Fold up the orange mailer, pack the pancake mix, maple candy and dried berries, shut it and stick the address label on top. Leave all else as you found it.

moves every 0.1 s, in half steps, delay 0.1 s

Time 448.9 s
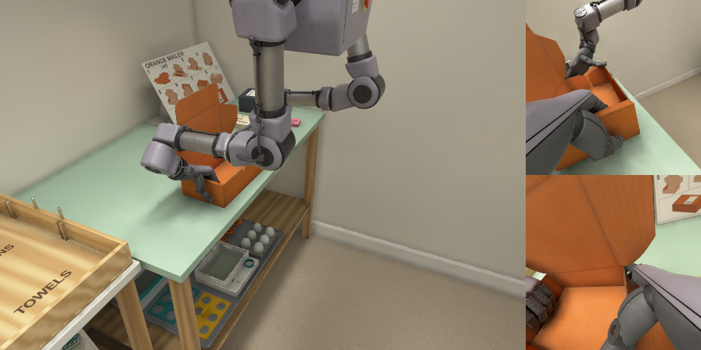C533 R478660533477560424417528548096t515462606i529633604m505633605r481633602l455625582e575597517 L461667482532594490454506411003t516462623i521444623m505443623r488442621l469437609e504603442

L509516492513488479500t501479491i499507497m500503499
Rl500499501 L506516490517488478500t501480492i500505498
Ri500498501 L505520488518486476500t501481493i500504499m500501500l500501500
Rl500499500 L506524490517486475500t501482494i500504499
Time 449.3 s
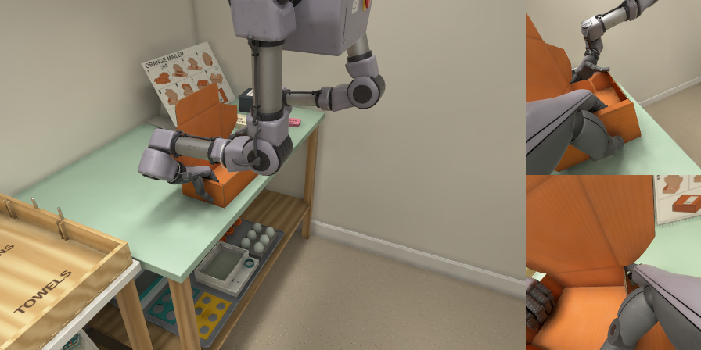C533 R478660533477561424417528548096t515462606i529632605m505633605r481633602l455624583e575597517 L461667482538593503458520412005t516465624i521445623m505444623r488443620l469437609e501603435

L506526487513484477500t501482494i500503499l500501500
Rl500502497 L505530486511484478500t501481494
Rm500498501 L505532486507484480500
Rl499503495 L506532487504484480500t500481493i500502499l500501500
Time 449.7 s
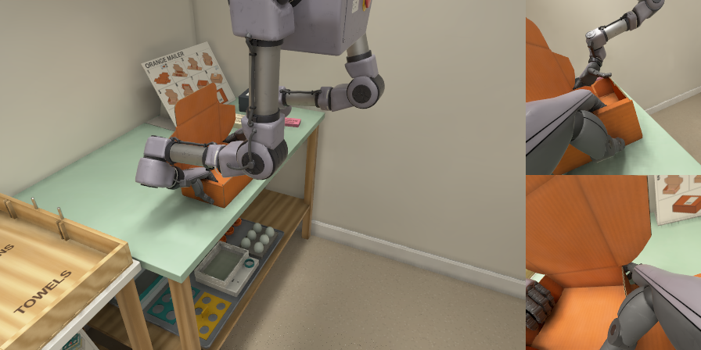C533 R478660533477560424417528547096t515463607i529632604m505634605r481633602l455623584e574597517 L461667482540591509459527413008t517468625i521445623m505445623r488443620l468436609e499603432

hold
R509516490l499503495 Lt500481494
Rm500497501l499503495
R509514490t488514507l499502496 Lm500499500
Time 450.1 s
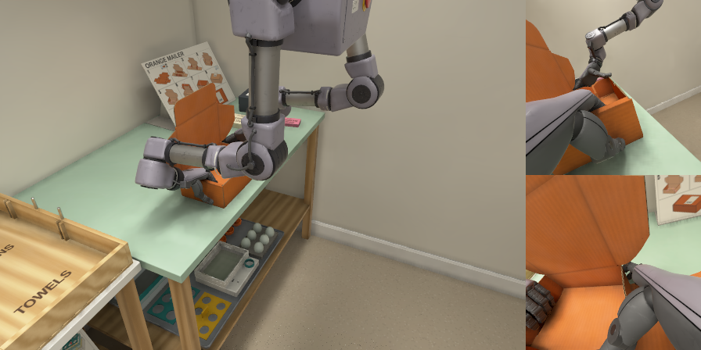C533 R478660533477560424417528547096t516463607i529632604m505634605r481633602l455624583e574597517 L461667482539591510459527413008t518468624i521445623m505445623r488443620l468436609e499603432

Rm500497502l499502495
Rt488513507l499503495 Lt500478492i500504499m500501500
Rl499503494 L511528488t501469487i499508497m500503498r500501500
Rl499503494 L512524489t501468487
Rt487512506l499503494 L511520491i499508497m500503499r500501500
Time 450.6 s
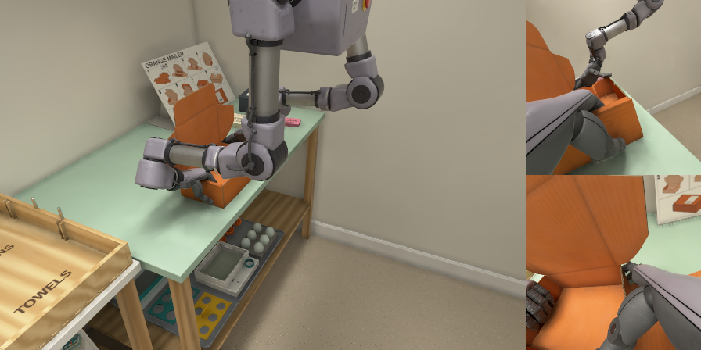C533 R477660533477560424417529548096t516464608i529632604m505633605r481633602l455626581e574597517 L460667482539591510459527413007t518468624i521446623m505445623r488444620l468436609e500603431

R511514491t487511506l499503494 L511516491r500501500
L511514494497488482500t502468486m500502499r500501500
Rl499502495 L511514494493490486500r500501500
Rt487510506m500498501 L511516496489494488500r500501500l500502500
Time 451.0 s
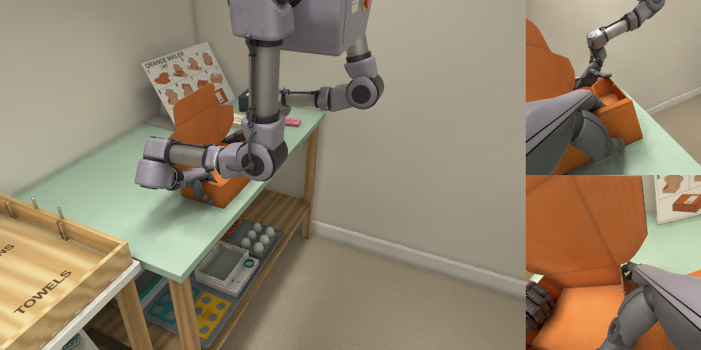C533 R477660533477560424417529548096t516463607i529632604m505633605r481633602l454627578e574597517 L461667481540591508460525412006t516467624i521446623m505445623r488445620l468436609e500603432

Rl500499501 L511516499487496491500i499508496m500503499
Rt487511506i500498502l500498503 L513518501484498494500m500503499r500502499
R509514492 L514520502481500494500l500502500
R509516492i500497503 L514520502483502493500
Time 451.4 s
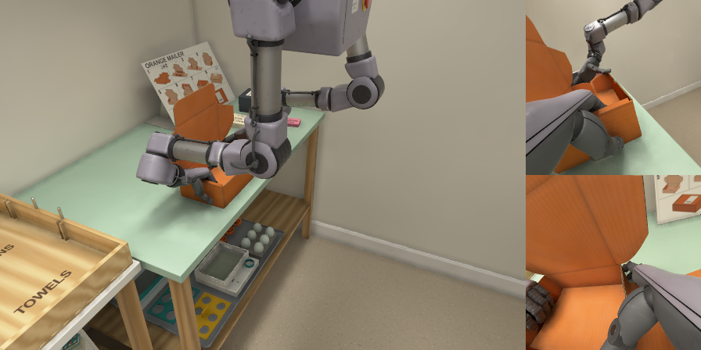C533 R478660533477560424417528548096t515462607i529633603m505634605r481633602l455625581e574597517 L460667481536593501459517410005t516464624i521444624m505444624r488444621l469438609e503603436

L514520502484504491500l500502500
Ri500496504 Lr500502500l500502500
L513520501491500489500
R509514492l500501498 Ll500502500
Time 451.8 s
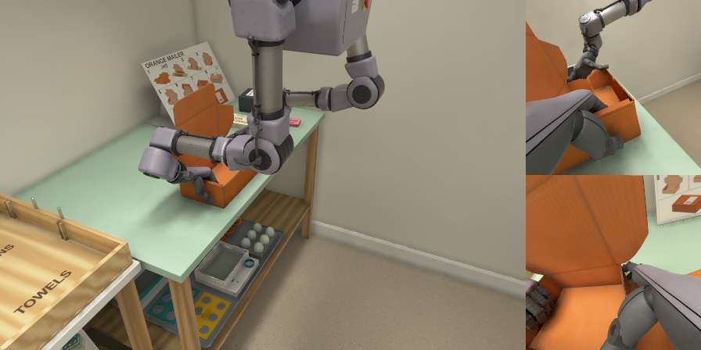C533 R478660533476561424417528548096t515462606i529634604m505634605r481633602l455625582e574597516 L461667481534594495456511411004t516464624i521445623m505445623r489445621l469440609e503603439

Ri499495504 L513518501r500502499
Lt502474489i499507498m500502499l500502500
Ri499494504 L511516499500496484500t502477490i500506498
L513514498506494481500t501479492i500505499m500501500r500501500
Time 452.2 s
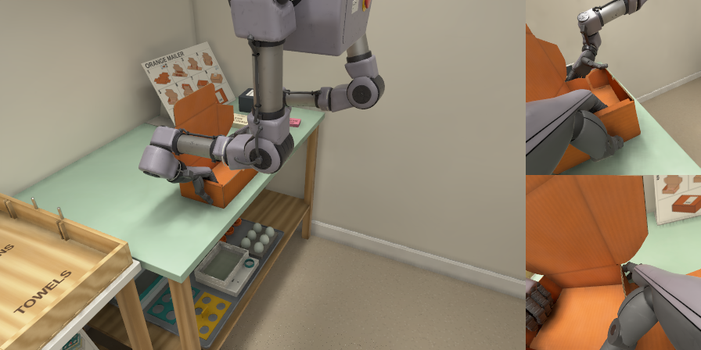C533 R478660533476560424417528548096t515462606i529634604m505633605r481633602l455625582e574597516 L461667481534594494456510411004t516465624i521445623m505445623r489445621l470442609e503603439

L511514496512490481500t501480493i500504499l500501500
Rl500502497 L510518495514488478500t501481493i500503499m500499500l500501500
L508522491520484475500i500502499m500499500
L509526490521482473500t501480493i500501499l500501500
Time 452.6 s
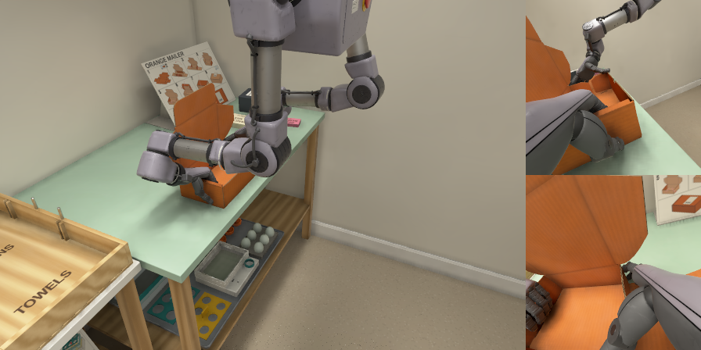C533 R478660533476560424417528548096t515462606i529633604m505633605r481633602l455625582e574597516 L461667482539592504458521412007t516468625i521446623m505445623r489446621l470443609e500603433

Rl500502497 L509530490514484475500
Ri499494503 L509532490509486478500
Rl500501497 L509532490t500479493
Rl500501497
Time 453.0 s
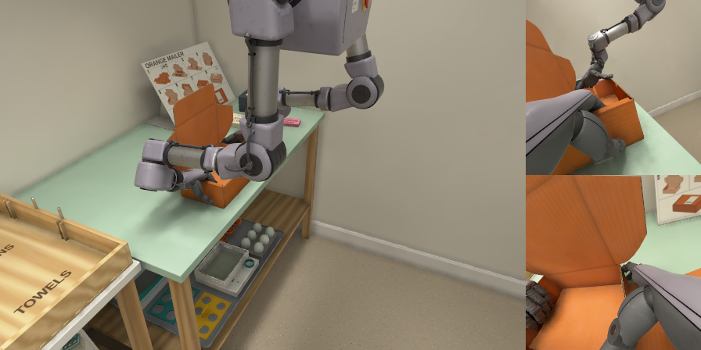C533 R477660533477560424417528548096t515462606i529633604m505633605r481633602l455626581e574597516 L461667482541590512460530413009t518470625i521447623m505445623r489446621l470442610e499603431

Rl500501497
Ri499494504
Rl500502496
Rm500499501
Ri499494505l499502495 Lt499476492i500502499
L511528491t501468487i500506497m500503498r500502500l500503499
Ri499494505l499502495 L511526491t501467486i499507497
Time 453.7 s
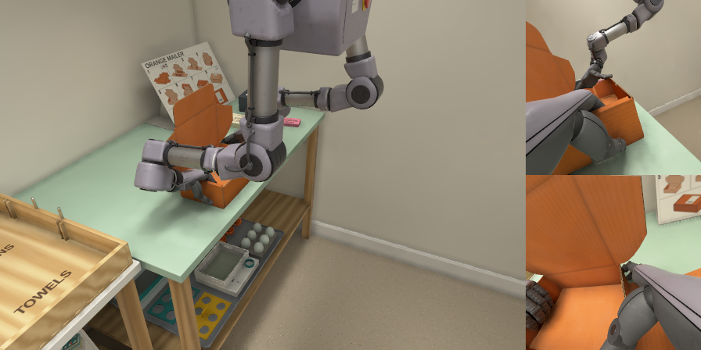C533 R477660533477560424417528547096t515462606i529633604m505633606r481633602l455626580e574597516 L460667481540591512460529413008t518469624i521447622m505445623r489447621l470442609e499603431

Rl499502495 L512522492r500501500
Rl499502495 L512516492m500501500r500498500l500501500
Rl499502495 L511514494499486480500r500497501
Rl499502495 L512514495495488485500r500499500
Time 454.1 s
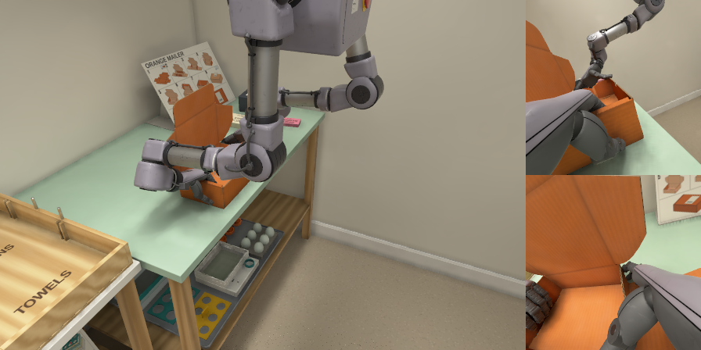C533 R477660533477560424417528548096t515462606i529633604m505633606r481633602l455627579e574597516 L461667481541591510460528413005t517468624i521448622m505447622r489446621l470442609e499603431

Rl499502495 L513516498492490488500r500502499
Ri499493505m500499500 L511518499488494489500r500502499
Rm500499500 L513518501485496492500
Rm500499500 L514520502485498492500
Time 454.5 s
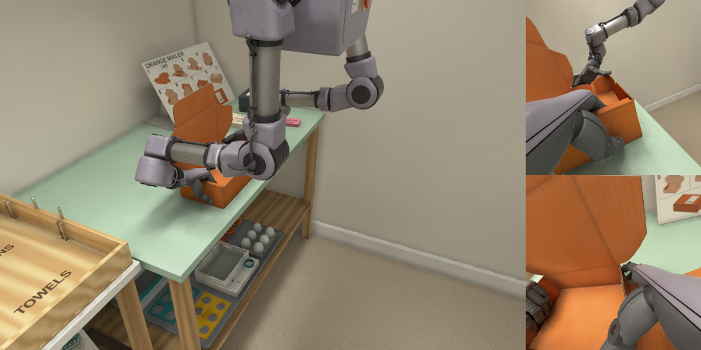C533 R477660533477560424417528548096t515462606i529633604m505633605r481633602l455627578e574597517 L460667481537593504459520411004t517465624i521446623m505446623r489446621l470443609e501603433

R512516495t487512507m500500501 L516520503484500491500l500501500
Ri499493506 L516520503484502491500r500502499
Ll500501500
R514516493 Ll500501500
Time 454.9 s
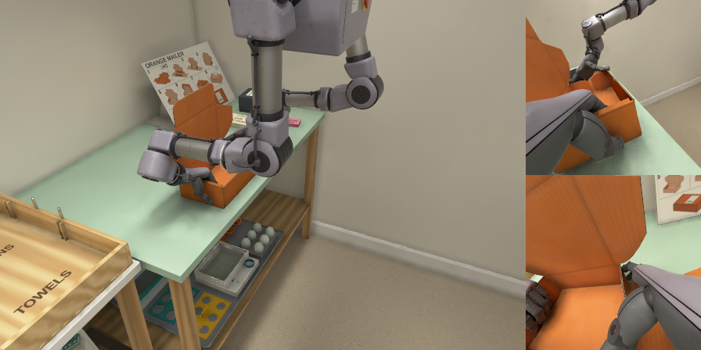C533 R477660533477560424417528548096t515462606i529633604m505633606r481633602l454627578e574597517 L460667481535594498458514410004t516465624i521446623m505445623r489446621l470444609e503603436

Ri499492506l500501496 L514520502
hold
R514514493m500499500l500501497 Lt502473488i499507497m500502499
Rl500501497 L514518502500496484500t501476491i500505498m500501500r500501500
Ri499491505m500500499 L513518501505494483500t501479492i500504499l500499500
